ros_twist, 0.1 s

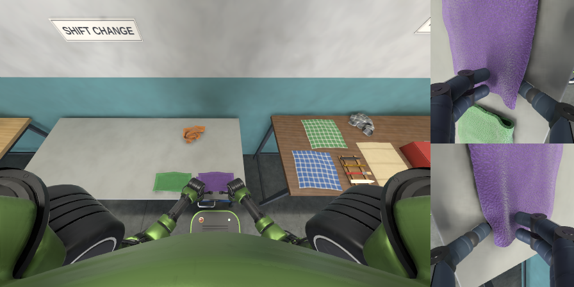R 320 -108 827, 47 0 -88, 88 0 47, 30, tips 0 -24 145, 12 23 147, -12 24 146. L 321 100 827, 47 0 -88, -88 0 -47, 30, tips 0 24 145, 12 -23 147, -12 -23 147. Base. Head 0 60. Camera 98 0 1822, 50 0 -87, 0 -100 0

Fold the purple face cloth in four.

right_twist: {linear: {x: -0.016, y: 0.001, z: -0.002}, angular: {x: 0.00, y: 0.00, z: 0.00}}
right_gripper: {position: 0.036}
right_thumb: {thumb_x: 0.000, thumb_y: 0.000, thumb_z: 0.000}
right_index: {index_x: 0.000, index_y: 0.000, index_z: 0.000}
right_middle: {middle_x: 0.000, middle_y: 0.000, middle_z: 0.000}
left_twist: {linear: {x: -0.017, y: 0.000, z: 0.005}, angular: {x: 0.00, y: 0.00, z: 0.00}}
left_gripper: {position: 0.036}
left_thumb: {thumb_x: 0.000, thumb_y: -0.012, thumb_z: -0.002}
left_index: {index_x: 0.000, index_y: 0.010, index_z: -0.003}
left_middle: {middle_x: 0.000, middle_y: 0.013, middle_z: -0.004}
cmd_vel: {linear: {x: 0.000, y: 0.000}, angular: {z: 0.00}}
head: {pan: 0.00, tilt: 0.00}
